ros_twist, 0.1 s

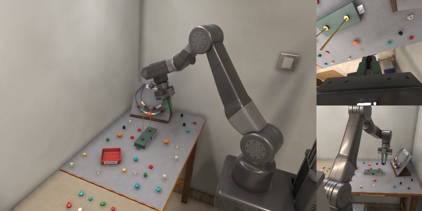R 505 -235 163, -40 11 -91, -27 -96 0, 14. Base. Camera 162 775 748, 33 -82 -47, -91 -40 5

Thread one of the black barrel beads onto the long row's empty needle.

twist: {linear: {x: 0.086, y: 0.133, z: 0.172}, angular: {x: 0.01, y: 0.03, z: 0.43}}
gripper: {position: 0.011}
cmd_vel: {linear: {x: 0.000, y: 0.000}, angular: {z: 0.00}}
